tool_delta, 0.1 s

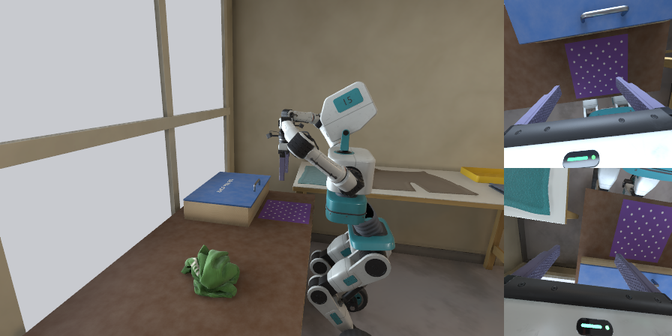R 212 389 1645, 0 100 0, -25 0 -97, 128. L 165 408 1345, 0 100 0, 25 0 97, 128. Base. Camera 631, 0 27 96, 100 0 0

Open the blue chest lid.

R500500500 L502501500499501496500 B500500500
